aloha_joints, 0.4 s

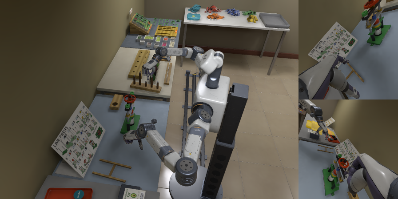R joints 92 66 -77 110 117 -52 -19, 507 -169 1133, 6 30 -95, 48 83 29, 0, tips 22 44 80, 17 48 125, 6 44 74, -10 41 66, -23 38 60. L joints 118 94 -122 135 67 -55 32, 418 327 984, 0 0 -100, -97 26 0, 96, tips 15 10 124, 24 -100 126, 7 -104 125, -10 -40 66, -22 -39 59. Torso joints 703. Base. Camera 26 1223 2088, 25 -75 -62, -94 -33 2
[2.058, 1.644, -2.137, 2.350, 1.167, -0.966, 0.561, 1.00, 0.015, 0.010, 0.124, 0.024, -0.100, 0.126, 0.007, -0.104, 0.125, -0.010, -0.040, 0.066, -0.022, -0.039, 0.059, 1.597, 1.151, -1.348, 1.928, 2.034, -0.916, -0.325, 0.00, 0.022, 0.044, 0.080, 0.017, 0.048, 0.125, 0.006, 0.044, 0.074, -0.010, 0.041, 0.066, -0.023, 0.038, 0.060, 0.703, 0.000, 0.000, 0.000]

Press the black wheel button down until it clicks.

[2.057, 1.643, -2.137, 2.352, 1.164, -0.968, 0.564, 1.00, 0.015, 0.009, 0.124, 0.024, -0.103, 0.125, 0.007, -0.104, 0.125, -0.010, -0.041, 0.065, -0.021, -0.039, 0.060, 1.594, 1.165, -1.342, 1.929, 2.048, -0.933, -0.334, 0.00, 0.022, 0.044, 0.081, 0.017, 0.048, 0.125, 0.006, 0.043, 0.075, -0.010, 0.040, 0.067, -0.023, 0.038, 0.060, 0.703, 0.000, 0.000, 0.000]
